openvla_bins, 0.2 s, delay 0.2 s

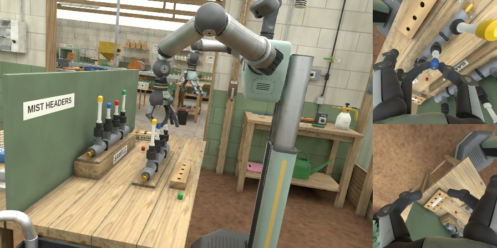R 15 -206 1799, -13 97 22, 69 24 -68, 47, tips 0 -33 129, 23 103 129, 0 31 130, -23 103 129. L -119 -1 1156, -8 96 25, -87 5 -50, 11, tips 0 14 143, 23 -78 145, 0 -14 146, -23 -77 145. Base. Camera 483, 12 -97 -22

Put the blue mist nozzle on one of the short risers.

128 128 128 128 128 128 95 128 128 128 128 128 128 128 128 128 128 128 128 128 123 127 127 126 128 0 128 144 139 128 128 128 128 105 148 128 128 128 128 128 128
